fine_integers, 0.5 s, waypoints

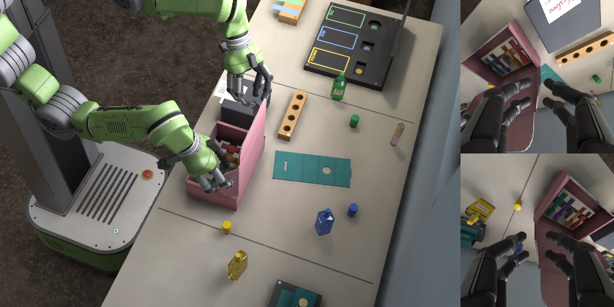R 580 -176 982, 35 24 -90, -54 84 1, 30, tips 18 -25 147, 18 22 147, -18 21 147, -18 -23 147. L 574 60 990, 36 -22 -91, 52 85 0, 19, tips 18 18 146, 18 -17 147, -18 -17 146, -18 18 146. Base. Camera 852 -795 2094, -20 51 -83, 93 37 0
58012,-17579,98202,-7654,26057,1805,3032,1841,-2450,14651,1842,2182,14689,-1842,2144,14690,-1842,-2256,14663,57420,5954,99001,7336,26208,-1650,1904,1806,1829,14620,1842,-1674,14659,-1842,-1713,14635,-1842,1766,14620,0,0,0

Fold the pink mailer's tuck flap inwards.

51378,-19147,99640,-1810,30143,3205,3104,1841,-2313,14622,1842,2300,14692,-1842,2247,14692,-1842,-2310,14631,54648,4647,104680,-1590,27507,-345,1977,1802,1844,14585,1842,-1816,14647,-1842,-1753,14634,-1842,1878,14611,50,73,4
